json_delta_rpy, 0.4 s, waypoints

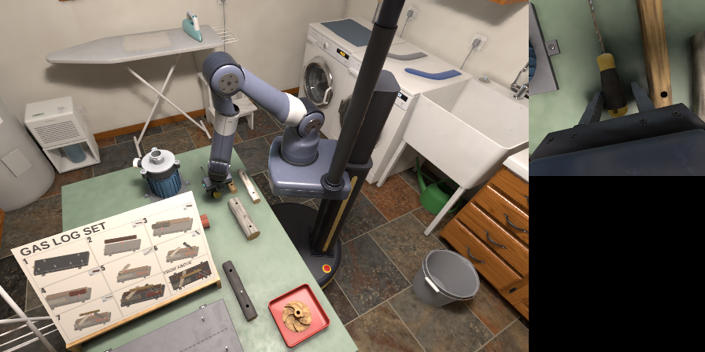R 393 94 796, 17 -26 -95, -84 -55 0, 52. Base. Camera 197 848 1724, 0 -68 -74, -100 -4 5

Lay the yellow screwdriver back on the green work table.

{"arm": {"position": {"x": -1.3, "y": 2.4, "z": 29.6}, "rotation": {"roll": 0.5, "pitch": -0.2, "yaw": -0.8}}}
